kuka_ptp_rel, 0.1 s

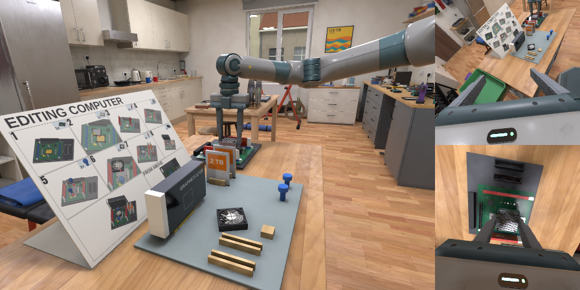R joints 68 45 -64 86 -106 98 140, 669 -345 72, 0 0 -100, -97 23 0, 59. L joints 17 94 -7 100 -47 62 -63, 554 482 329, 48 -62 -62, -86 -47 -19, 128. Torso joints 743. Base. Camera 552 478 337, 19 -93 -32, -98 -19 -3

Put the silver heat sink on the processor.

R: PTP_REL {A1 -0.12, A2 -0.01, A3 -0.03, A4 -0.02, A5 -0.08, A6 -0.13, A7 -0.01}
R: GRIP(49.3)
L: PTP_REL {A1 0.04, A2 0.02, A3 -0.06, A4 -0.01, A5 0.03, A6 -0.01, A7 -0.03}
